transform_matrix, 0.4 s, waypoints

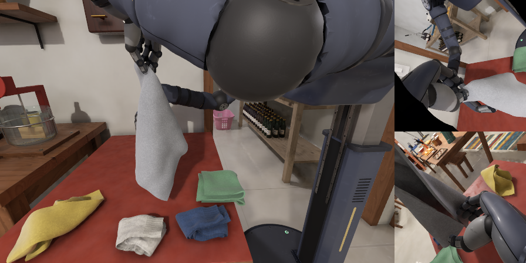R 518 49 985, -65 65 -40, 75 63 -20, 42, tips 15 18 125, 21 75 126, 4 75 125, -13 76 121, -28 78 109. L 528 109 1158, 17 -34 -93, 76 64 -10, 0, tips 21 -44 122, 21 -59 126, 4 -55 125, -12 -52 121, -28 -53 109. Base. Camera 417 548 1161, -1 -94 -35, -100 2 -3
right matrix: -0.121 0.750 -0.650 0.518 0.433 0.629 0.645 0.049 0.893 -0.203 -0.401 0.985; gripper: 0.042; thumb: 0.015 0.018 0.125; index: 0.021 0.075 0.126; middle: 0.004 0.075 0.125; ring: -0.013 0.076 0.121; little: -0.028 0.078 0.109
left matrix: -0.630 0.758 0.167 0.528 0.685 0.644 -0.341 0.109 -0.366 -0.101 -0.925 1.158; gripper: 0.000; thumb: 0.021 -0.044 0.122; index: 0.021 -0.059 0.126; middle: 0.004 -0.055 0.125; ring: -0.012 -0.052 0.121; little: -0.028 -0.053 0.109
base: 0.000 0.000 0.000

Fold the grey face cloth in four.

right matrix: -0.122 0.751 -0.648 0.517 0.434 0.628 0.646 0.049 0.893 -0.202 -0.402 0.986; middle: 0.004 0.076 0.125; ring: -0.013 0.077 0.121; little: -0.028 0.079 0.109
left matrix: -0.630 0.759 0.167 0.528 0.685 0.644 -0.341 0.109 -0.366 -0.101 -0.925 1.159; thumb: 0.017 -0.056 0.116; index: 0.020 -0.046 0.121; middle: 0.004 -0.051 0.122
